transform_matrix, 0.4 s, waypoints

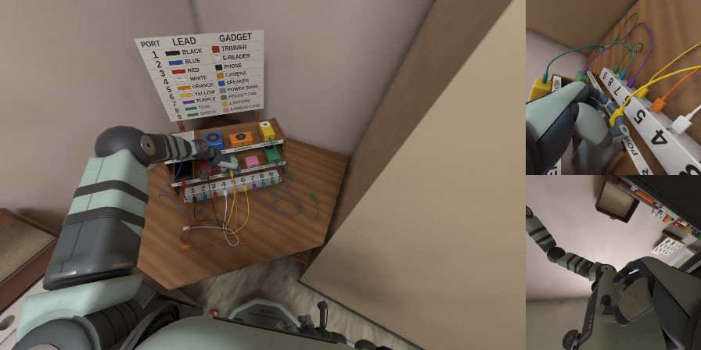R 151 -53 982, 33 26 91, -35 93 -14, 14, tips 15 21 91, 14 58 92, 6 36 62, -9 34 55. L 610 220 908, 14 6 -99, -34 94 1, 4, tips 16 -27 91, 15 -48 92, 5 -38 53, -8 -36 47. Base. Head 9 50. Camera 129 12 1513, 63 10 -77, 15 -99 0
right matrix: 0.877 -0.349 0.329 0.151 0.272 0.927 0.258 -0.053 -0.395 -0.137 0.908 0.982; gripper: 0.014; thumb: 0.015 0.021 0.091; index: 0.014 0.058 0.092; middle: 0.006 0.036 0.062; ring: -0.009 0.034 0.055
left matrix: -0.929 -0.345 0.137 0.610 -0.340 0.939 0.060 0.220 -0.149 0.009 -0.989 0.908; gripper: 0.004; thumb: 0.016 -0.027 0.091; index: 0.015 -0.048 0.092; middle: 0.005 -0.038 0.053; ring: -0.008 -0.036 0.047
base: 0.000 0.000 0.000
head: 0.154 0.875

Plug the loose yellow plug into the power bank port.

right matrix: 0.877 -0.349 0.330 0.151 0.272 0.927 0.257 -0.053 -0.395 -0.136 0.909 0.982; thumb: 0.015 0.020 0.091; index: 0.014 0.057 0.092; middle: 0.006 0.037 0.062; ring: -0.009 0.034 0.054
left matrix: -0.928 -0.345 0.137 0.612 -0.340 0.938 0.060 0.220 -0.149 0.009 -0.989 0.907; gripper: 0.000; thumb: 0.015 -0.039 0.085; index: 0.018 -0.037 0.085; ring: -0.008 -0.035 0.047
